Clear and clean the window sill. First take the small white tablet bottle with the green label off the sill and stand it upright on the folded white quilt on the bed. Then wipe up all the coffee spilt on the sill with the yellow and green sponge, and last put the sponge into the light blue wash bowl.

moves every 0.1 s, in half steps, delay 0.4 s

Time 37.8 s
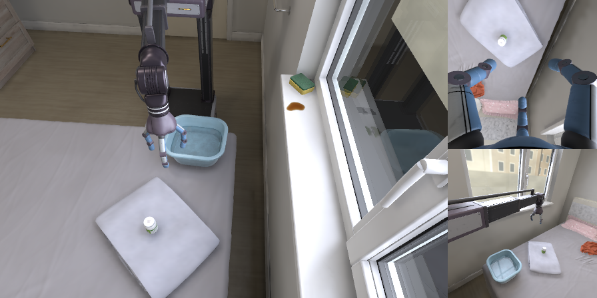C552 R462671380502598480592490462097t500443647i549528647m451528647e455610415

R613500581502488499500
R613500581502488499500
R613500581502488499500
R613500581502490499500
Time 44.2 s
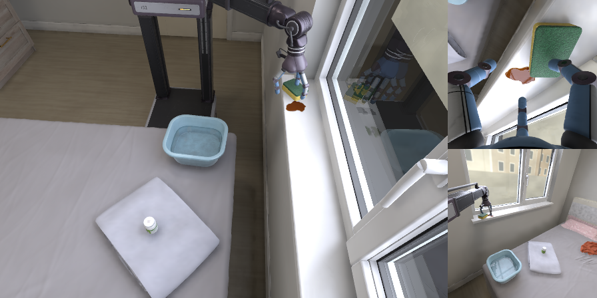C552 R573671457511598485599490502097t500443647i549528647m451528647e548611483

hold
hold
hold
R500502500
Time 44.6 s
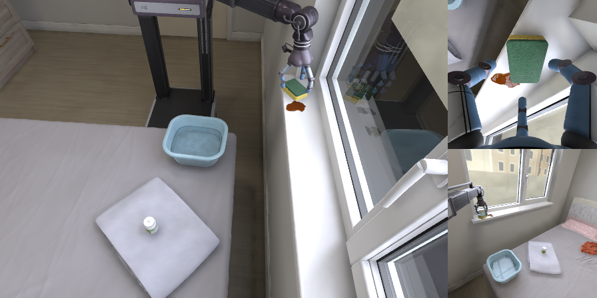C552 R580671466510598485599490503097t500443647i549528647m451528647e554611491

R500512500e497512499
R500528500e497530499
R500544500e497544499
R500546500e497546499
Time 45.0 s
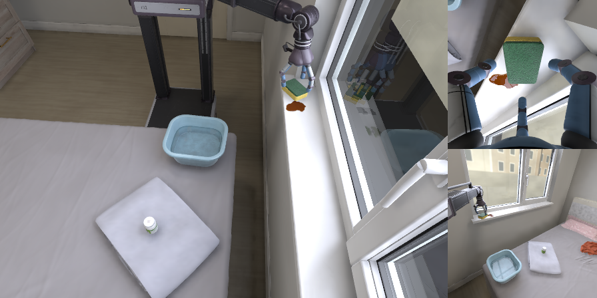C552 R580671467511598485599490502097t500443647i549528647m451528647e555611492

R500536500e497536499
hold
hold
hold
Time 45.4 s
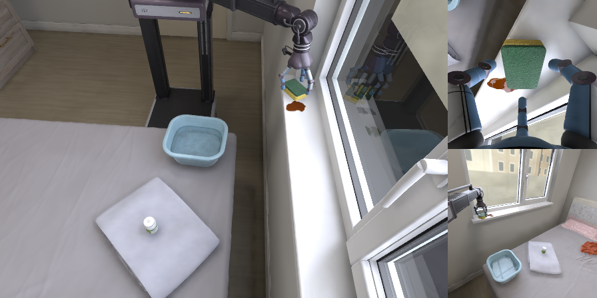C552 R580676467511598485599490503097t500443647i549528647m451528647e555614492

hold
R502500503t500506500i495497500m504497500
R504500507t500511500i491494500m509495500
Rt500511500i490494500m510494500
